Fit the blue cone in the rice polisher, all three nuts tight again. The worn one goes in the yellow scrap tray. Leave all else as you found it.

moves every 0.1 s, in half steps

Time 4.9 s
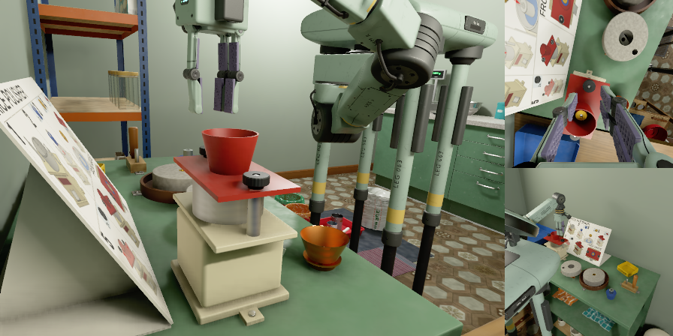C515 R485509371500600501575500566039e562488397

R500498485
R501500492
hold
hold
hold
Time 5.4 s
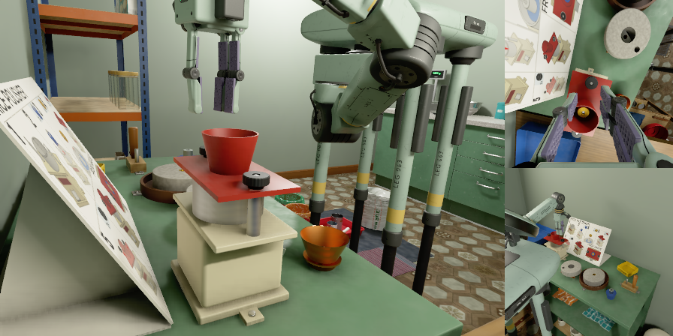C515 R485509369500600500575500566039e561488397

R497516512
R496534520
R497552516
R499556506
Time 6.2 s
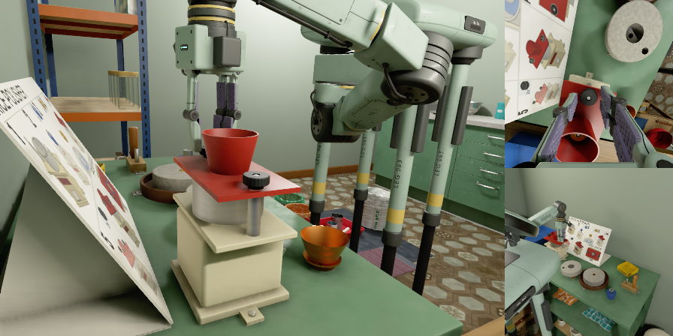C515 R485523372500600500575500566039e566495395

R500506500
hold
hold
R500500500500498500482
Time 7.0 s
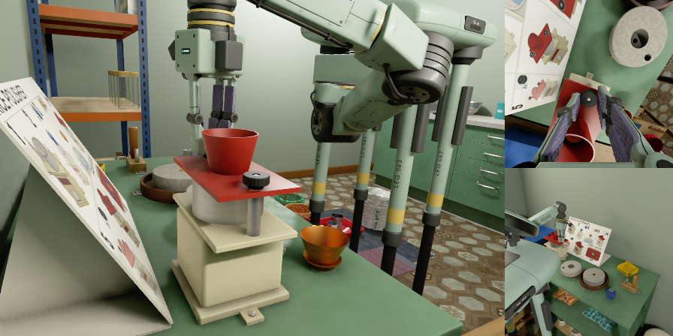C515 R485524372500600500564500577029e566495395

R500500500500414500500
R500500500500398500500
R500500500500398500490
R500500500500398500500
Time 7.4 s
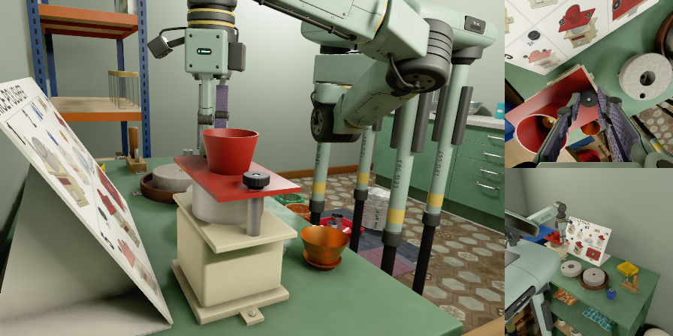C515 R485524372500600500497500600028e567490397

R500500500500394500500
R500500500500396500500
R500500500500398500500e502490505
R500500500500396500500
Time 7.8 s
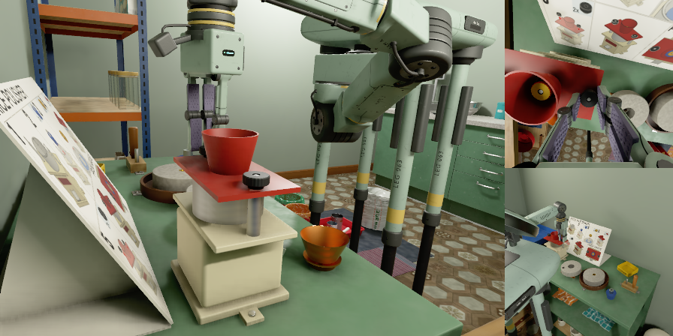C515 R485524372500600500429500571028e568485399

R500500500500396500500e500500500
R500500500500396500500e499504497
R500500500500394500500e498500499
R500500500500398500500e499502497
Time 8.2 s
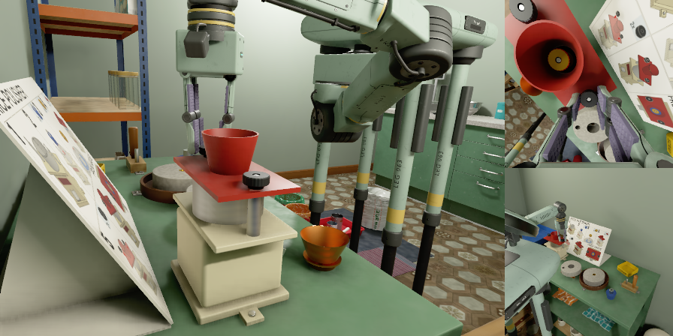C515 R485524372500600500400500504028e568485400

R500500500500398500500
R500500500500396500500e499504497
R500500500500394500500e498502499
R498500499500398500500e496504498
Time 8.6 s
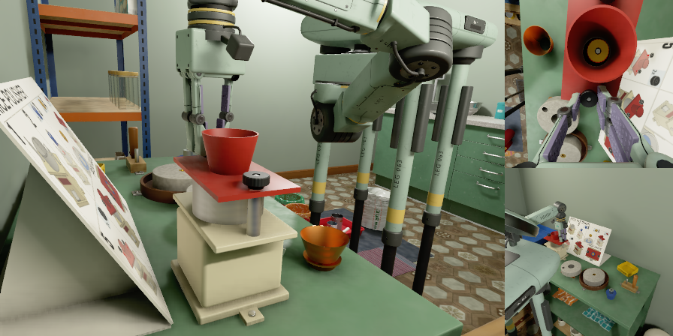C515 R485524372500600500425500434028e568485400

R498500499500398500500e498500499
R498500499500396500500
R500500500500402500500
R500500500500440500500
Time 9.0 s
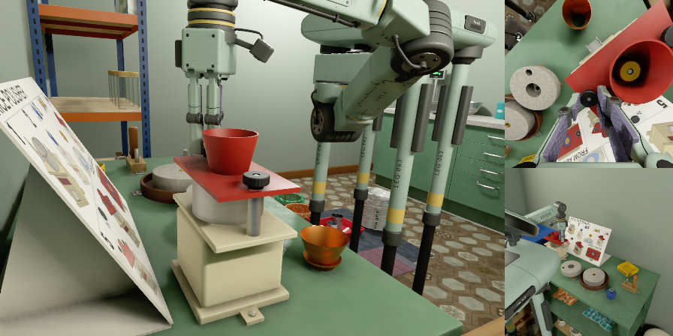C515 R485524372500600500485500401028e568483401

R500500500500478500500
R498500499500496500500
hold
R498500499500500500510
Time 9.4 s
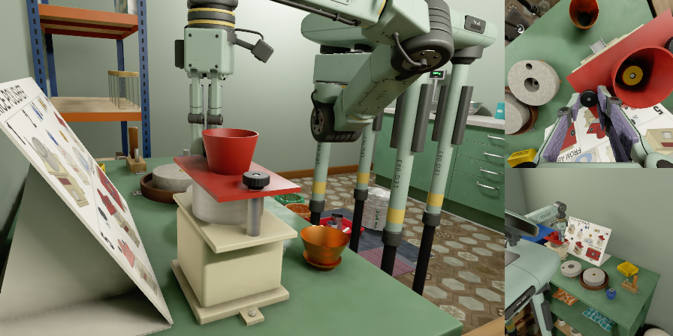C515 R485524372500600500489500401028e568482401

R500500500500504500506
R500500500500514500500
R500498500500550500500
R499498502500588500500
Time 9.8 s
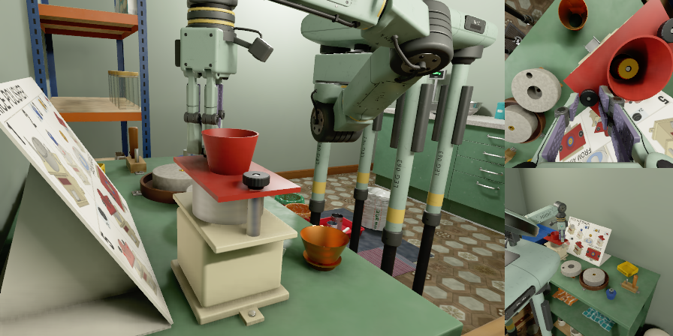C515 R484523372500600500465500406034e568483401

R499500502500608500500e495536481
R500500500500610500500
R500500500500612500500
R500500500500610500500
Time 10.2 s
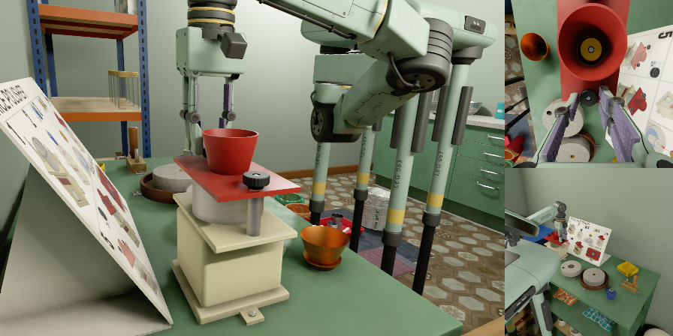C515 R484523373499600500409500459034e567490397

R500500500498608499500
R500500500498612499500
R500502500500610500500e496512494
R500500500500610500500e498500499
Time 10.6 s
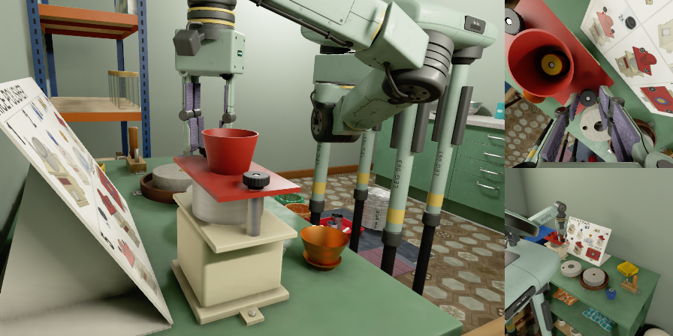C515 R484523373500600500407500537034e566494395

R500500500500610500500
R500500500500612500500e500498500
R500502500500610500500
R501500498498612499500e500502500
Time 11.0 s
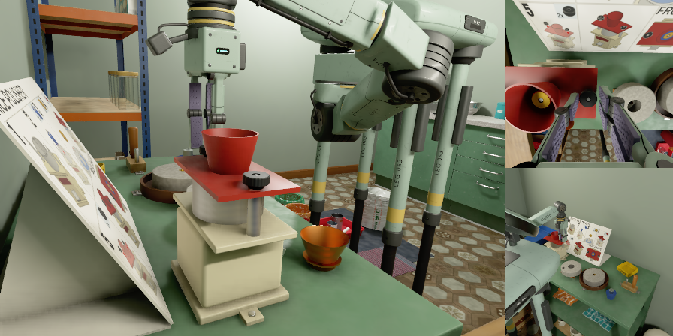C515 R484523373500600500462500593034e566494395

R500500500500610500500e501494503
R500500500500612500500
R500500500500612500500e500498500
R500500500500612500500e499496502
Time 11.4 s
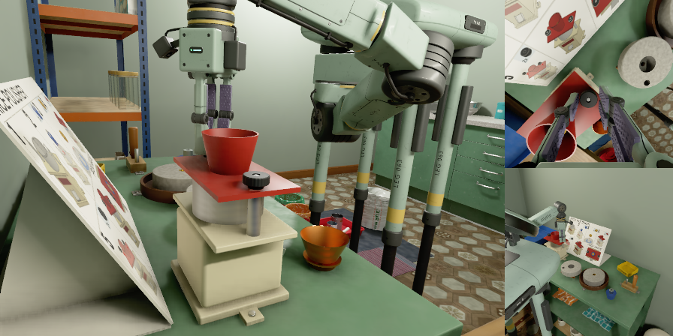C515 R484523373500600500541500591034e566494395

R500498500500610500500
R500500500500610500500e501496503
R500502500500612500500
R500500500500612500500e500502500
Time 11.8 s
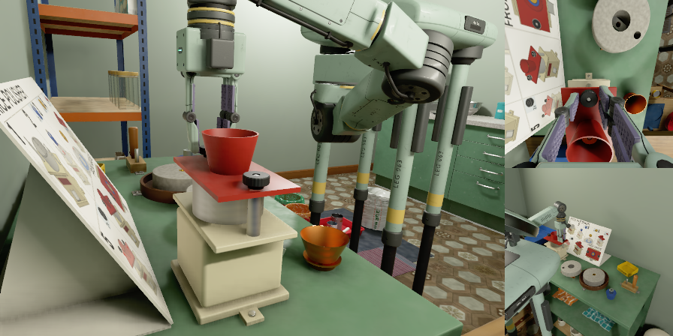C515 R484523373500600500594500535034e566494395

R500500500500610500500e501494503
R500500500500612500500
R500498500500610500500e500498500
R498500499500612500500e499496502
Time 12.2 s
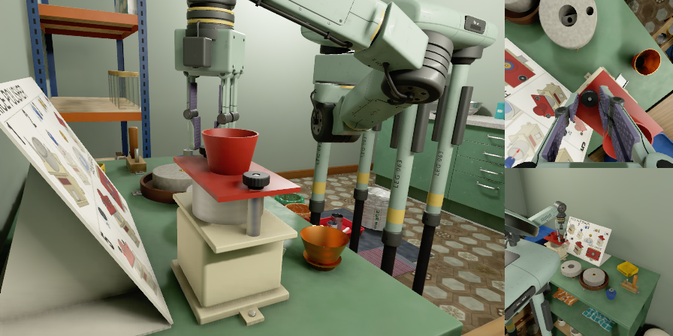C515 R484523373500600500590500457034e566494395

R501502498500612500500
R501502498500604500487
R501502498500562500500
R500500500500512500500
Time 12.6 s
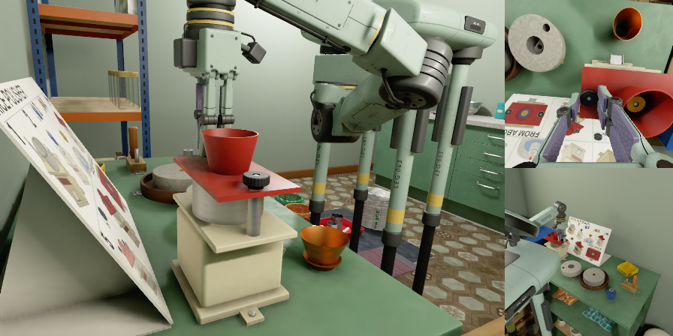C515 R484524372500600500552500415029e565497394

R502500501500454500500
R502500501500412500500
R500500500500390500500
R500500500501384498490e506464516
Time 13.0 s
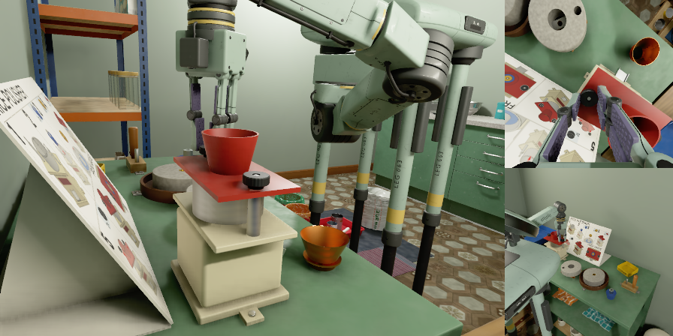C515 R484524372499600500592501461028e566494395

R500500500501386498500
R499500502500386500500
R499500502500388500500
R499500502501386498500
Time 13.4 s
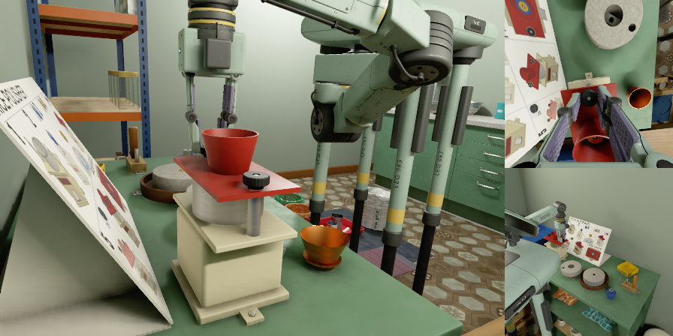C515 R485523372500600500591500541028e568487399

R499500502500388500500e498492504
R499500502500390500500
R499500502500390500500e499502497
R497500501500388500500
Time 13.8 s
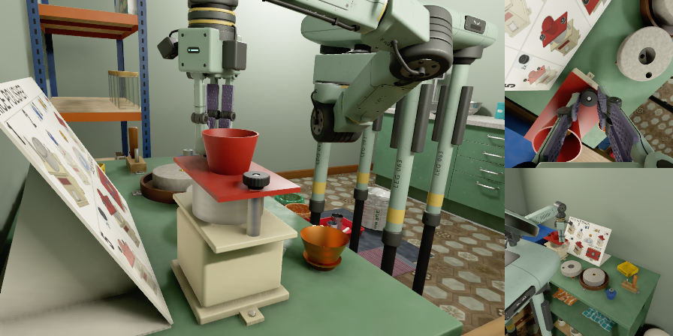C515 R485523372500600500534500594028e568485400

R497500501500388500500e498508495
R497500501500386500500
R497500501500388500500e500502500
R497500501499386502500e500502500
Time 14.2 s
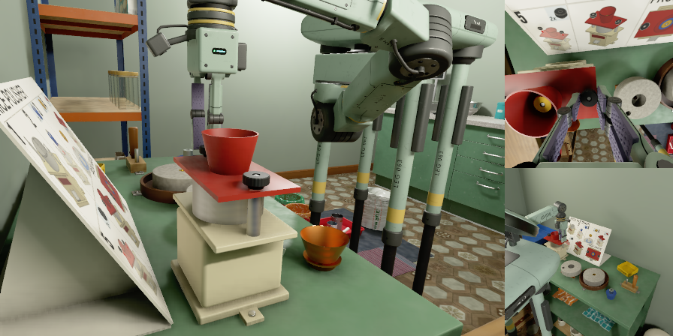C515 R485523372501600500455500589028e568485400

R498500499499386502500e499506497
R498500499499386502500e500500500
R496500498499388502500e499504497
R496500498499388502500e499502497
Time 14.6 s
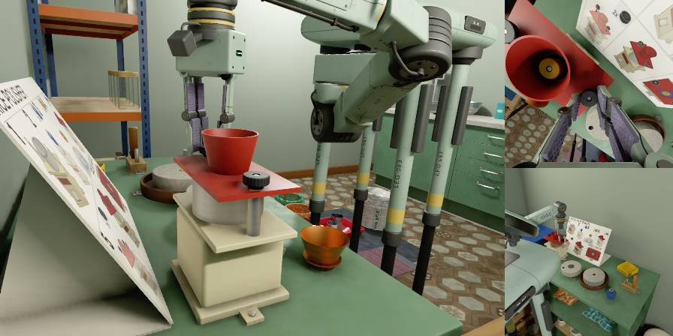C515 R485523373500600500404500528028e568485400

R498500499499386502500e499494502
R498500499500388500500e500500500
R499500497500386500500e500500500
R499500497498388499500e499506497
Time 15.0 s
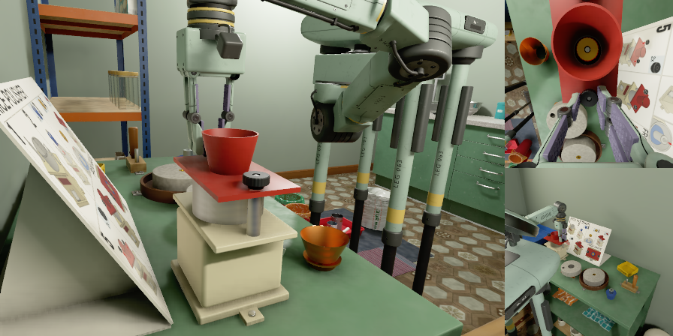C515 R485523373500600500414500449028e568485400

R499500497498388499500
R499500497500388500500e501494503
R501500498500386500500e502498501
R501500498500394500500
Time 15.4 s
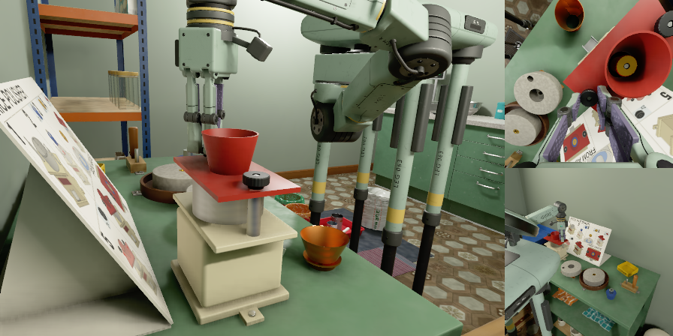C515 R484523373500600500477500403028e567484400

R501500498500432500500
hold
hold
hold
R500500500500504500510
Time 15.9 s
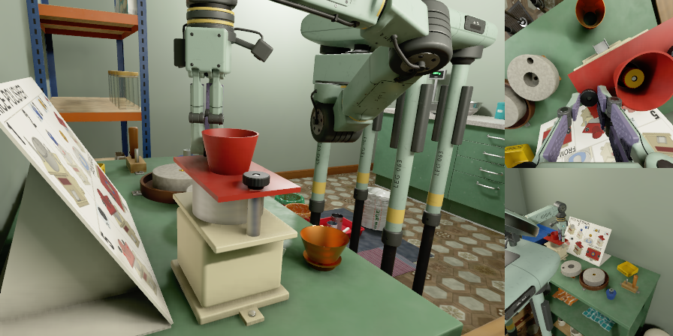C515 R484523372500600500498500400028e568483401

R500500500500514500506
R500498500500552500500
R500498500500590500500
R499500502500606500500
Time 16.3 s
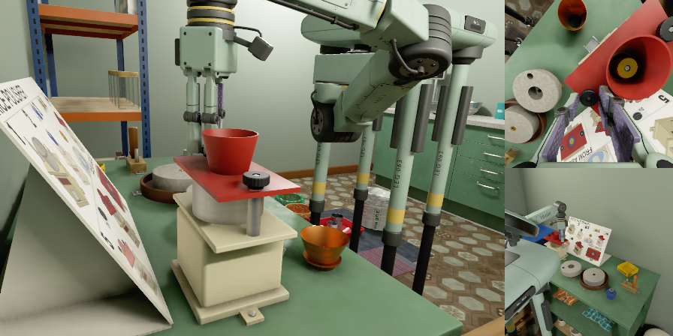C515 R484523372500600500463500407034e567485399

R500500500500610500500
R500500500500612500500e494536482
R500500500500614500500
R500502500498612499500
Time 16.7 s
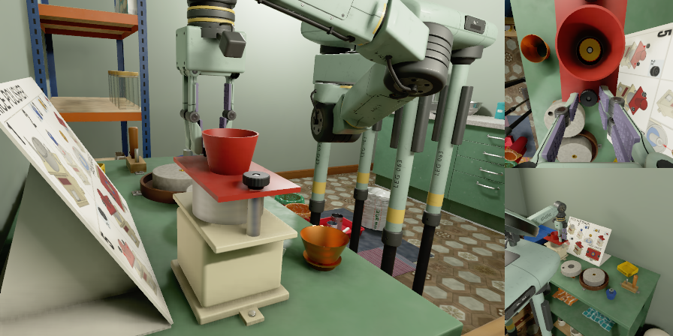C515 R484523372500600500407500463034e566492396

R500500500498612499500
R499500502500614500500e500502500
R500500500500614500500
R500500500500612500500e502498501
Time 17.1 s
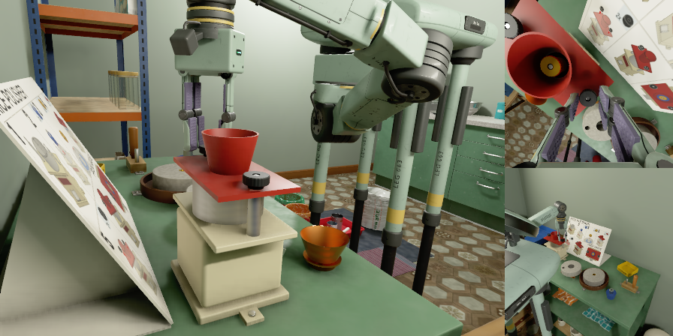C515 R484523373500600500409500541034e566494395

R500500500500614500500e502496501
R500500500500614500500
R500500500500612500500e501496503
R500500500500614500500
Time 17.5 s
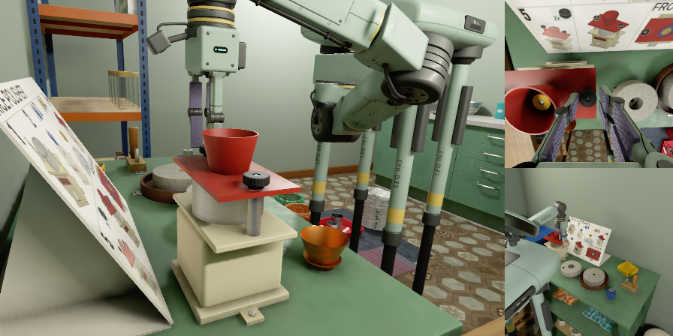C515 R484523373500600500468500595034e566494395

R501500498500612500500e500502500
R500500500500612500500e502496501
R500500500500612500500
R500500500500614500500e500498500
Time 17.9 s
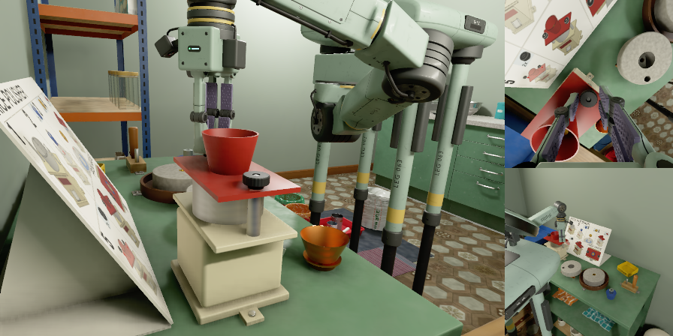C515 R484523373500600500547500588034e566494395

R500502500500614500500e499496502
R500500500500612500500
R500498500500612500500e499498502
R500500500500614500500
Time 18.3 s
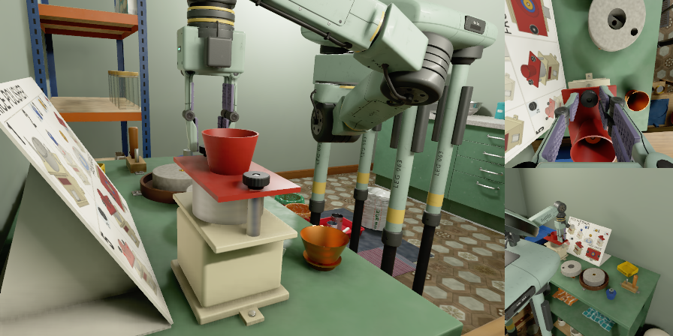C515 R484523373500600500596500527034e566494395

R500500500500614500500e500500500
R500500500500612500500e501494503
R500500500500610500500
R500500500500612500500
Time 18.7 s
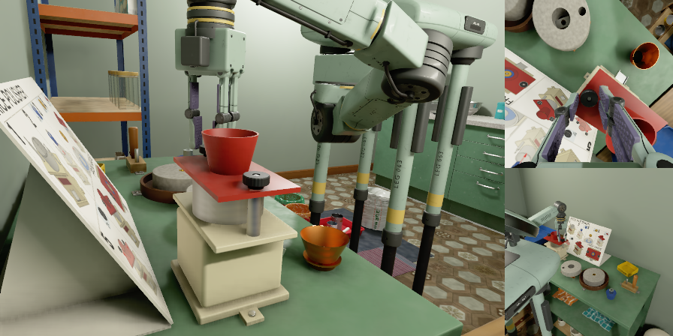C515 R484523373500600500585500448034e566495395

R501502498500604500487
R501502498500566500500
R500502500500512500500
R500500500500454500500e506482507
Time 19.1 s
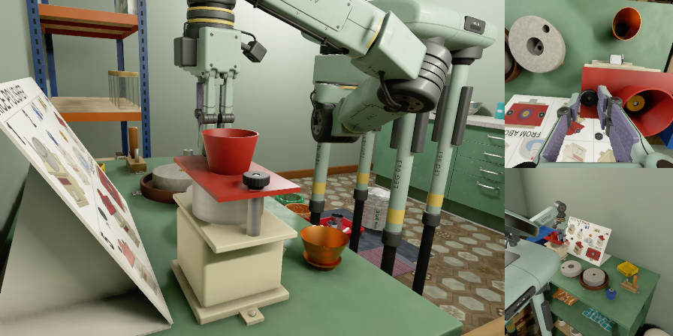C515 R484523372500600501553501415029e565498394

R500500500500412500500
R500500500500390500500
R500500500500386500490
R500500500501388498500
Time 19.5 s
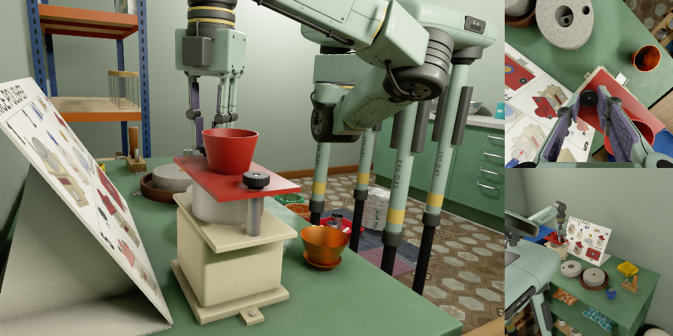C515 R484523372499600500596501471028e566493396

R500500500501388498500
R500500500500386500500
R499500502500390500500
R499500502501388498500
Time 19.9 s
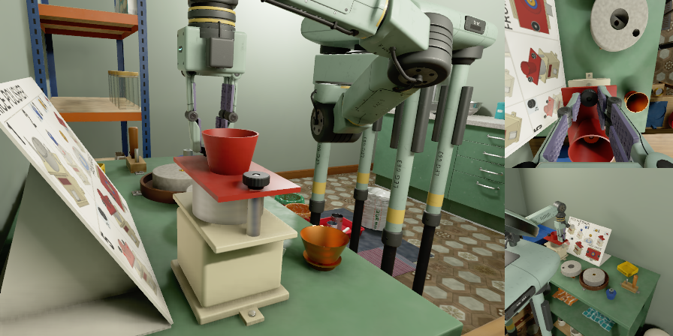C515 R485523372499600500587500549028e568487399

R499500502500388500500e499486506
R499500502500386500500e499496502
R499500502500388500500e497504497
R497500501500386500500
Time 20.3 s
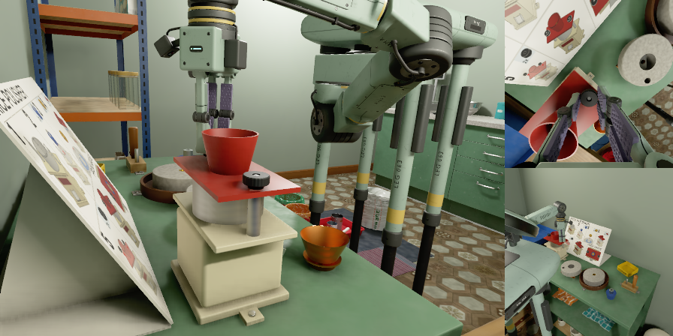C515 R485523372500600500524500597028e568485400

R497500501500386500500e499504497
R497500501500390500500
R497500501500388500500e500508496
R497500501499388502500
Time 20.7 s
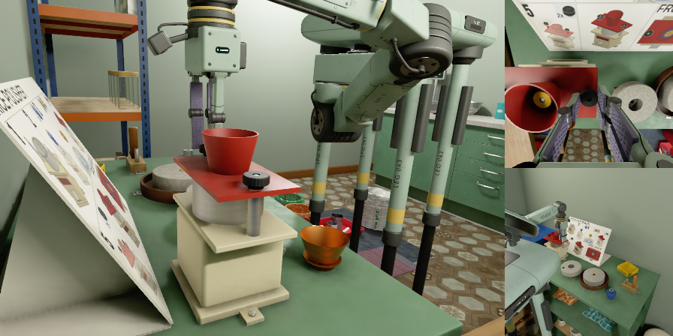C515 R485523372500600500446500584028e568485400

R498500499499386502500e500508496
R498500499500388500500
R498500499500388500500e498504499
R498500499499390502500e500500500
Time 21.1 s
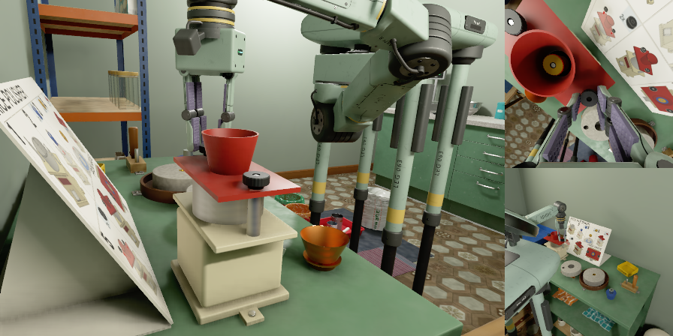C515 R485523373500600500402500519028e567485400

R498500499500386500500e499506497
R498500499500384500500e499502497
R498500499500386500500e501496503
R498500499500388500500e500498500
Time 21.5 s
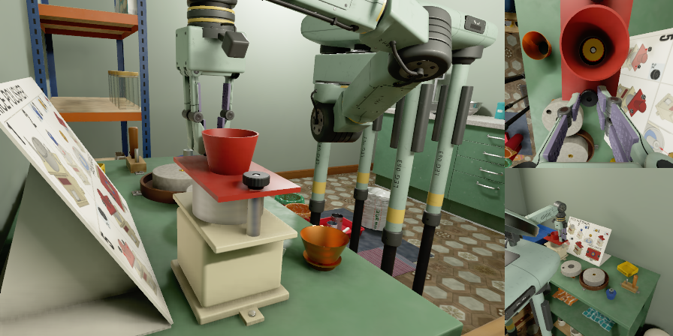C515 R485523373500600500420500440028e567485400

R498500499498390499500
R499500497500388500500
R501500498500392500500e502474516
R501500498500432500500
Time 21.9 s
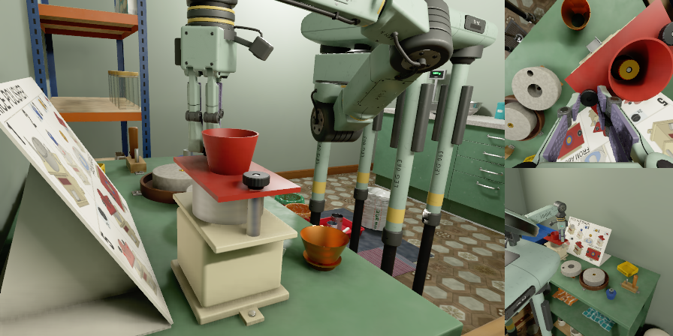C515 R484523373500600500486500401028e568481402

R500500500500474500500
hold
hold
R500500500500504500510
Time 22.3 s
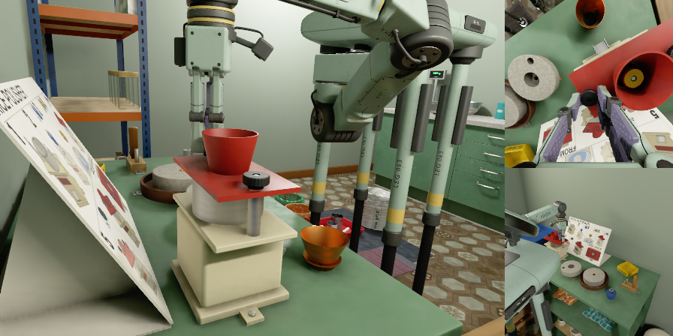C515 R484523373500600500497500400028e568480402

R500500500498514499506
R500500500498552499500
R500500500500590500500
R500500500500608500500
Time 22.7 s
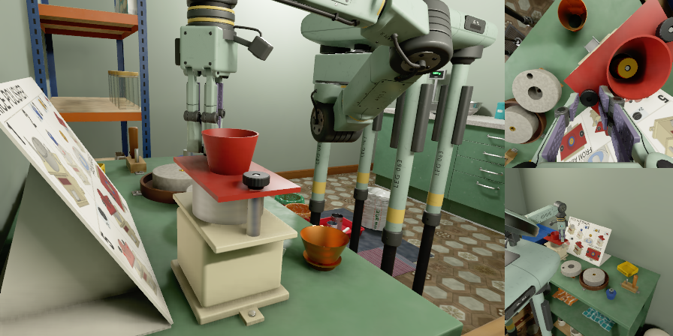C515 R485523373500600500464500407034e568483401

R500500500500612500500
R499498502500612500500
R500500500500612500500
R500500500500610500500
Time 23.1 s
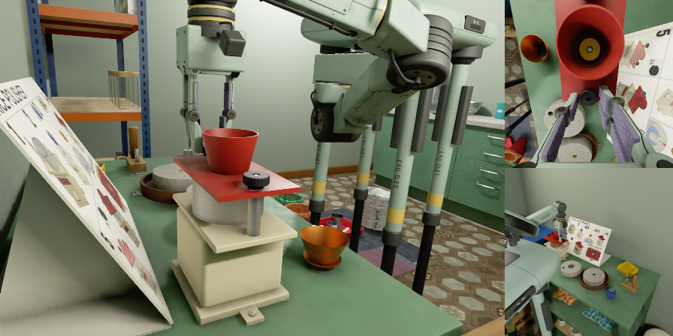C515 R484523373500600500407500463034e567489397

R500500500498612499500e489532485
R500500500498610499500
R500502500501614498500e497508497
R500500500501612498500
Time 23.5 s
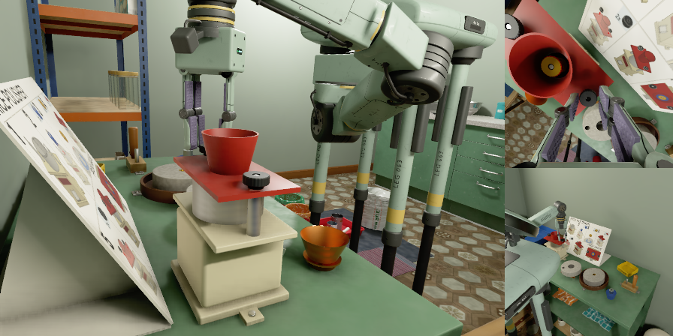C515 R484523373500600500409500542034e566494395

R500500500500612500500e500502500
R500502500500612500500e503496503
R500500500500612500500
R500498500500612500500e502498501
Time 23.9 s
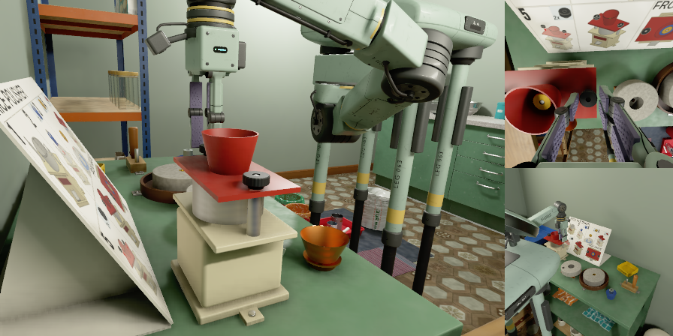C515 R484523373500600500468500595034e566494395

R500500500500610500500e502496501
R501500498500610500500
R500500500500612500500e502498501
R500502500500614500500
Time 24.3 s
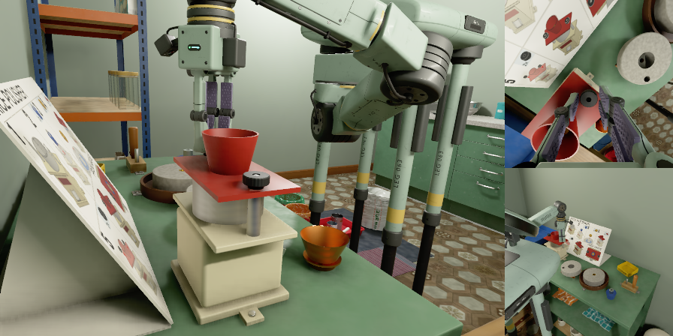C515 R484523372500600500547500588034e566494395

R500500500500612500500e500502500
R500500500500612500500e501496503
R500500500500610500500
R500500500500614500500e500498500
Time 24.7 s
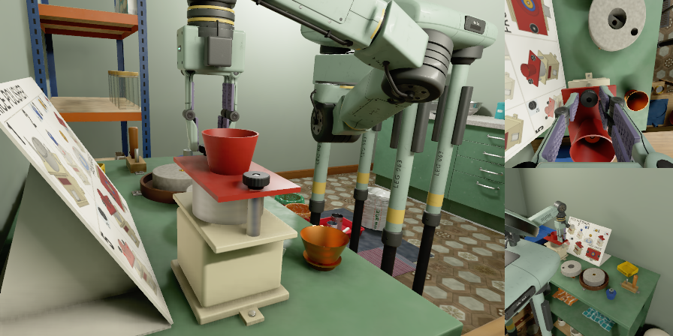C515 R485523373500600500596500528034e566494395

R500500500500614500500e499494502
R500500500500614500500
R500500500500614500500e499496502
R501502498500614500500
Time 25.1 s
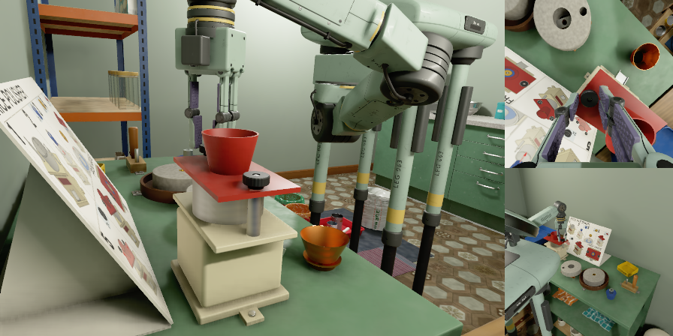C515 R484523373500600500586500448034e566494395

R503500499500604500487
R500502500500564500500
R498502499500510500500e499494502
R500500500500452500500
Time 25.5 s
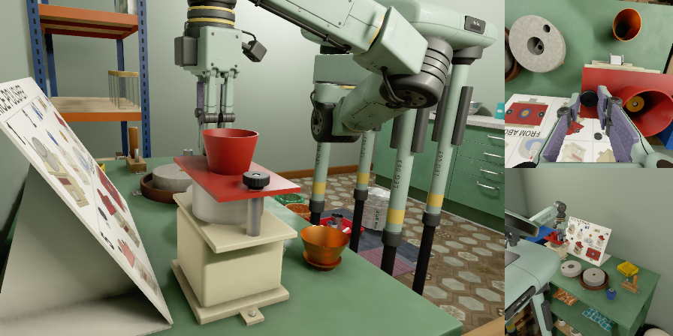C515 R485523373500600500554500416029e565496395

R500500500500410500500
R500500500500392500500
R500500500500390500490
R500500500501388498500
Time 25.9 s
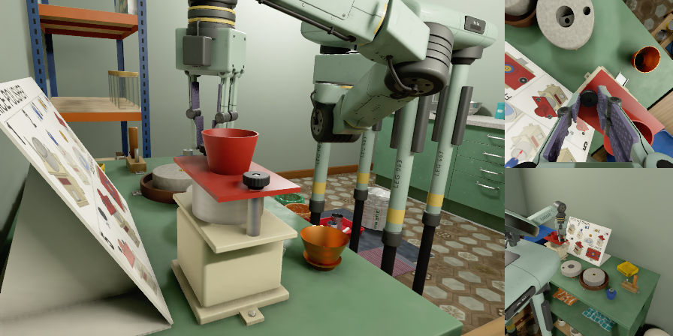C515 R485523372500600500596500472028e567491397

R500500500500388500500
R500500500500386500500
R500500500501386498500e502478512
R500500500500388500500e499488506
